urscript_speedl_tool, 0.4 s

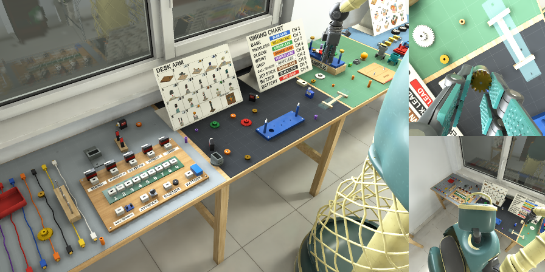R 618 817 1516, 0 100 -1, -17 -1 -98, 23. Base. Camera 1017, 0 66 75, 100 0 0

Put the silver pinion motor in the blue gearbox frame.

speedl(in_tool([-0.002, 0.001, 0.000, 0.00, 0.00, 0.00]), a=5)
rq_move(221)
set_base([-0.188, -0.022, 0.593])
